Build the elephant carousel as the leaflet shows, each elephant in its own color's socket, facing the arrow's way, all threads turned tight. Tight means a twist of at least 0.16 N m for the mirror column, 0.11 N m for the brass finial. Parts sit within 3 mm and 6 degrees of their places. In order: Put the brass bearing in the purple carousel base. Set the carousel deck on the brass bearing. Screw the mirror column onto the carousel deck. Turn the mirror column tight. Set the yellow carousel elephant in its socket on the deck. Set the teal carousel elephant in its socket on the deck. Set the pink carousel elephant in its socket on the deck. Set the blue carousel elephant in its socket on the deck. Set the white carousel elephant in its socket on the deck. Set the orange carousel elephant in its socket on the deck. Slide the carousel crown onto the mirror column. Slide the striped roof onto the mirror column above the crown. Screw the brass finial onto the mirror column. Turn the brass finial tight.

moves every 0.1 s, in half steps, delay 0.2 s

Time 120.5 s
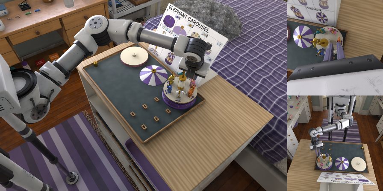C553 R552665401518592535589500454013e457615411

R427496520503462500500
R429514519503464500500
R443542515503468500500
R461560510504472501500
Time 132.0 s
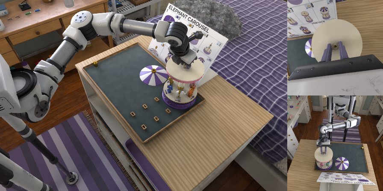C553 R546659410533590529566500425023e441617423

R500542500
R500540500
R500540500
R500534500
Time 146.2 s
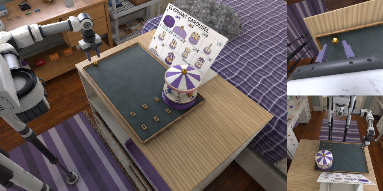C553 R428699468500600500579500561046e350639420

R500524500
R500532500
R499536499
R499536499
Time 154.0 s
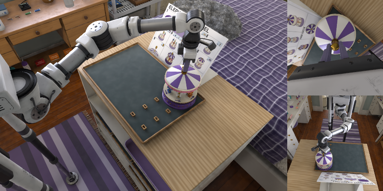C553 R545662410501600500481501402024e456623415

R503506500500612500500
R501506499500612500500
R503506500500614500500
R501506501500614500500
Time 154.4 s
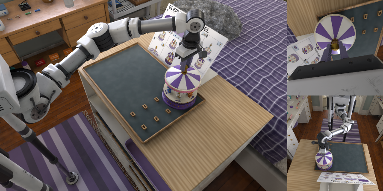C553 R545662410501600500415500447024e456625415

R501506501500614500500
R501506501500614500500
R503506500500614500500
R503506500501614499500
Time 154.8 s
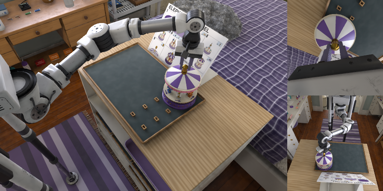C553 R545662410500600500404500527024e457625415

R503506500501614499500
R503506500500614500500
R503506500500606500500
R503506500500568500500
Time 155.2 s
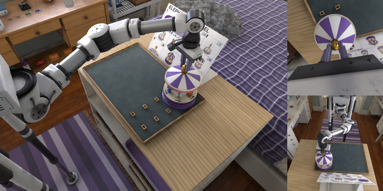C553 R545662410501600500455500589024e457626415

hold
hold
hold
R503506500500502500511
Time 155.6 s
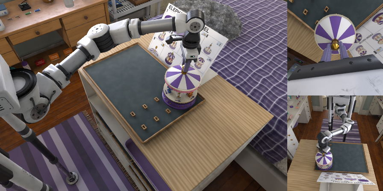C553 R545662410500600500493500600024e457626415

hold
hold
hold
hold
hold
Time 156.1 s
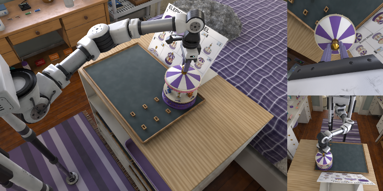C553 R545663410500600500494500600031e457626415

R499498499500474500500
R500500500500430500500
R500500500500400500500
R500500500500388500500e496504502
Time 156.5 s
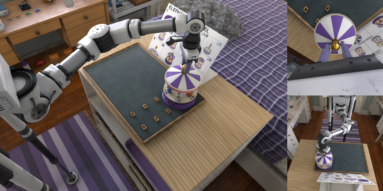C553 R545663410500600500480500598035e457626415

R500498500500386500500
R500500500500386500500
R500500500500388500500
R499500501499388499500
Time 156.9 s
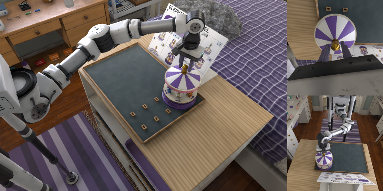C553 R545663410500600500415500553035e457626415

R500500500499388499500
R500500500500386500500
R500500500500386500500
R500500500500388500500
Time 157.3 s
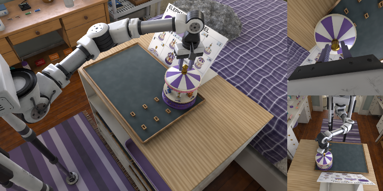C553 R545663410501600500404501473035e456625415

R500500500499388501500
R500500500499386501500
R500500500500386500500
R500500500501388499500e497504503
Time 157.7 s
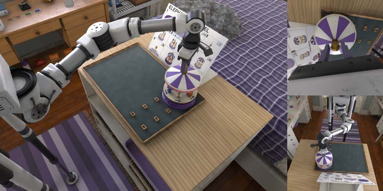C553 R545663410500600500455500411035e456624415

R500500500500388500500
R500500500500386500500
R500500500500386500500
R500500500500388500500
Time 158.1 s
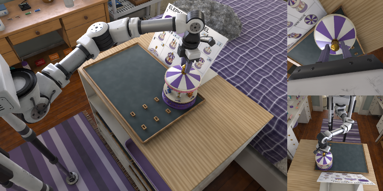C553 R545663410500600500536500407035e456624415

R500500500500388500500
R500500500500388500500
R500500500500386500500
R500500500500386500500
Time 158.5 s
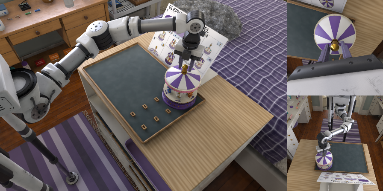C553 R545663410500600500593500464035e456623415

R500500500500388500500
R500500500500388500500
R500500500500386500500
R500500500500386500500
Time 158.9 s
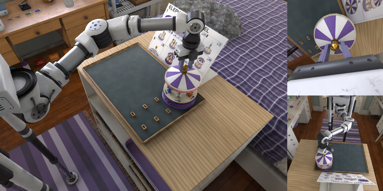C553 R545663410501600500589499545035e456621414

R500500500499412499500
R500500500499456499500
hold
hold
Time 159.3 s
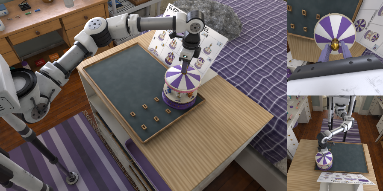C553 R545663410501600500539499592035e455619414

R500500500500502500464
hold
hold
hold
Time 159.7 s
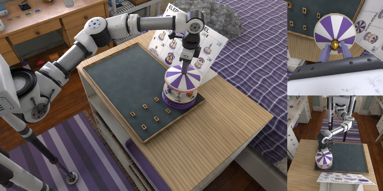C553 R545663410501600500538500592035e455619414

hold
hold
R500500500500524500500
R500500500501568501500
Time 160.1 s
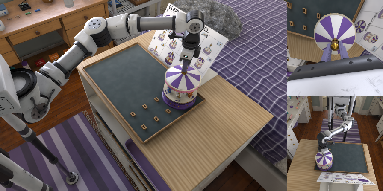C553 R545663410501600500538500592024e455619414

R500500500501600501500
R500500500500612500500
R500500500500614500500
R501500501500614500500
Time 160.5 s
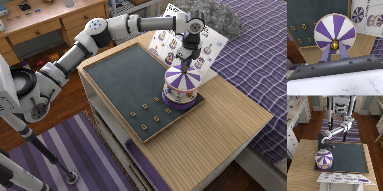C553 R545663410501600500580500560024e455620414

R501500501500612500500
R501500501500612500500
R501500501500612500500
R501500501501614499500
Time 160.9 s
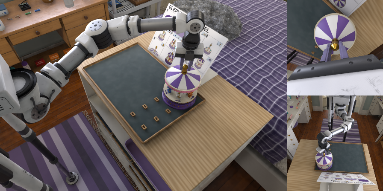C553 R545663410500600500598500482024e456621414

R501500501501614499500
R503500503500612500500
R504500501500612500500
R504500501501614499500e506512500
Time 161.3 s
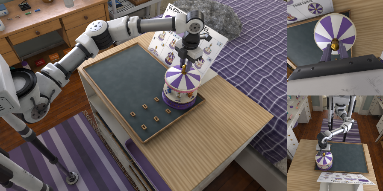C553 R545663410500600500552500415024e456622415

R503500500500614497500
R503500500500614497500
R503500500500612497500
R504500498500612500500
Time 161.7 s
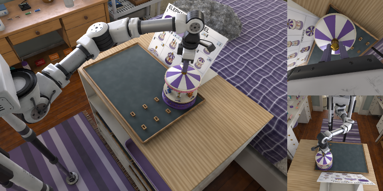C553 R544663410500600500472500404024e456624415

R504500498500614500500
R504500498501614499500
R503500497499614499500
R503500497499614499500
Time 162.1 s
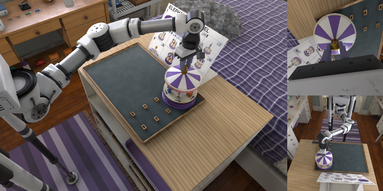C553 R545663410500600500410500456024e456625415

R503500497501614499500
R501500499501612499500
R501500499499612499500
R501500499499614499500
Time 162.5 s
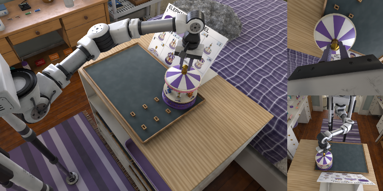C553 R545663410500600501407500537024e457626415

R500500497500614500500
R500500497500614500500
R501500499500588500500
R500500500500544500500
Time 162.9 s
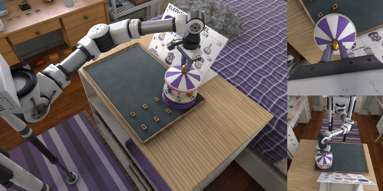C553 R545663410500600500465500594024e457626415

hold
hold
R500500500500500500511
hold
